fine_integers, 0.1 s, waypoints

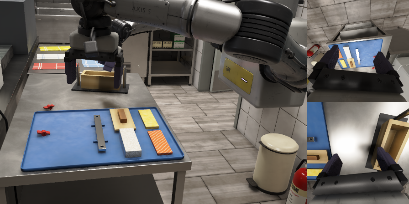R 505 -423 1007, 39 5 -92, 14 -99 0, 94. L 592 270 1179, 1 -2 -100, 95 -31 1, 94. Base. Camera 633 960 1415, -23 -89 -39, -97 23 6
50496,-42340,100671,-30457,-2123,-6313,9400,59209,26950,117896,25239,18379,-47,9400,0,0,0

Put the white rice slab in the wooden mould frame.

49401,-29974,99442,-28818,-7751,-5790,6100,59211,26943,117884,25235,18376,-46,9400,-1,24,-1
